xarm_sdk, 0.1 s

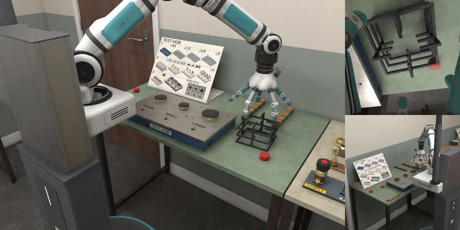R 530 -402 141, 0 0 -100, -90 -45 0, 147, tips 0 -82 147, 113 -37 129, 48 66 147, -48 66 147, -112 -36 130. Base. Camera -418 -760 632, 68 57 -47, 63 -77 -3
arm.set_servo_cartesian([530.2, -401.6, 141.5, 179.8, 0.1, -63.6])
arm.set_gripper_position(788)
arm.move_thumb(0.0, -81.6, 146.6)
arm.move_index(112.9, -36.8, 129.1)
arm.move_middle(47.8, 65.5, 146.6)
arm.move_ring(-47.8, 65.8, 146.5)
arm.move_little(-111.7, -36.5, 130.2)
base.move(0.0, 0.0, 0.0)

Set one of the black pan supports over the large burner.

arm.set_servo_cartesian([532.5, -428.3, 132.1, 179.9, -0.3, -66.1])
arm.set_gripper_position(790)
arm.move_thumb(0.0, -82.1, 146.9)
arm.move_index(112.8, -36.9, 129.2)
arm.move_middle(48.3, 66.0, 147.4)
arm.move_ring(-48.4, 66.3, 147.3)
arm.move_little(-113.9, -37.2, 127.9)
base.move(-0.1, -0.1, 0.0)
